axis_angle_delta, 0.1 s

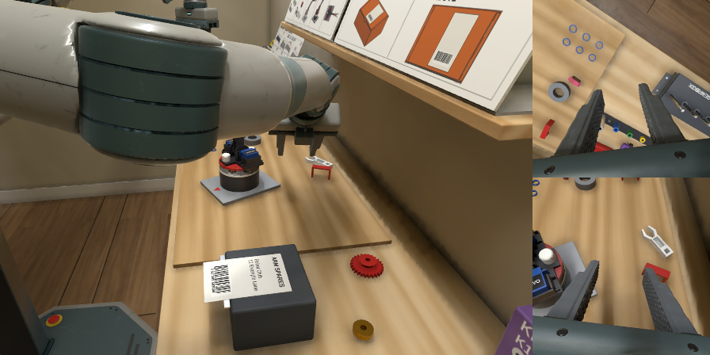R 666 43 104, 6 68 -73, 99 -11 -2, 59. L 443 413 206, 0 0 -100, -69 72 0, 47. Camera 522 -689 433, 9 88 -47, 99 -10 0

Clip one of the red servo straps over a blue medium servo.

right position: 4.4 0.5 -2.8; rotation: -0.19 -0.05 -0.98 11.7
